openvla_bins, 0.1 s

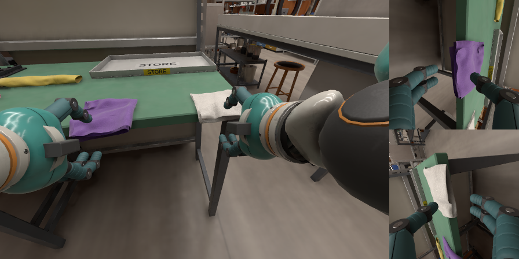R 73 -16 300, -16 -11 98, 2 99 12, 54, tips 0 -36 145, 12 35 147, -12 35 147. L -202 16 260, -21 -5 98, -5 -100 -6, 55, tips 0 36 145, 12 -35 147, -12 -36 146. Base. Head -12 40. Camera 189, 0 -77 -64

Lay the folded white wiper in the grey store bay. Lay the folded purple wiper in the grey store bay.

128 130 131 138 128 123 110 128 128 128 128 128 128 128 128 128 131 129 130 137 124 121 111 128 128 128 128 128 128 128 128 128 128 128 128 128 128
